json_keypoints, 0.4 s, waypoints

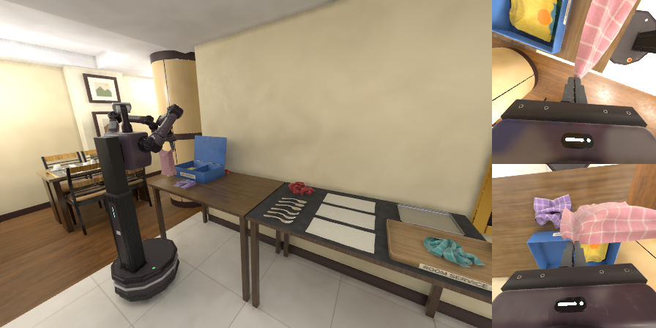R 414 -72 351, 13 -3 -99, 19 98 0, 2. L 457 146 352, 13 -3 -99, -99 -4 -13, 1. Base. Camera -917 -1383 656, 89 38 -26, 38 -92 -3
{"right": {"points": [397.6, -69.0, 470.1, 411.5, -83.3, 351.3, 415.7, -61.3, 351.2]}, "left": {"points": [441.1, 149.3, 470.5, 446.2, 145.2, 350.2, 467.5, 146.0, 353.0]}, "base": [0.0, 0.0, 0.000]}

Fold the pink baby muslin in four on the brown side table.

{"right": {"points": [395.9, -68.9, 471.2, 409.6, -83.8, 352.3, 414.0, -60.8, 352.2]}, "left": {"points": [439.2, 148.6, 470.4, 446.0, 145.0, 350.2, 465.8, 145.8, 353.0]}, "base": [0.2, 0.0, 0.000]}
